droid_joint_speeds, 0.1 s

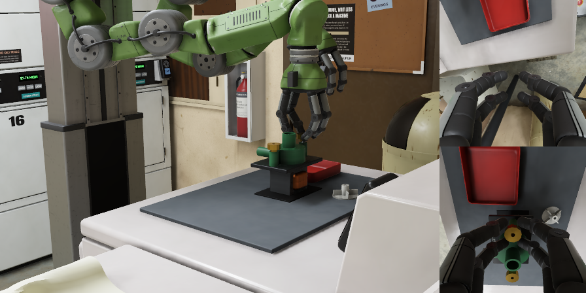R joints -26 26 63 15 47 -130 71, 572 47 126, 0 0 -100, 100 5 0, 13, tips 18 -14 147, 18 15 147, -18 15 147, -18 -14 147. L joints 12 -29 88 71 120 148 93, 488 283 189, 30 6 -95, -92 27 -27, 16, tips 18 16 147, 18 -16 147, -18 -16 147, -18 16 147. Torso joints 784. Base. Camera 1282 -985 378, -66 72 -22, 74 68 -2

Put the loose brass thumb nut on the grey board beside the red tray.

[0.00, 0.00, 0.00, 0.00, 0.01, -0.02, -0.07, 0.98, 0.000, 0.000, 0.000, 0.000, 0.000, 0.000, 0.000, 0.000, 0.000, 0.000, 0.000, 0.000, 0.00, 0.00, 0.00, 0.00, 0.00, 0.00, 0.00, 0.87, 0.000, 0.000, 0.000, 0.000, 0.000, 0.000, 0.000, 0.000, 0.000, 0.000, 0.000, 0.000, 0.000, 0.000, 0.000, 0.00]
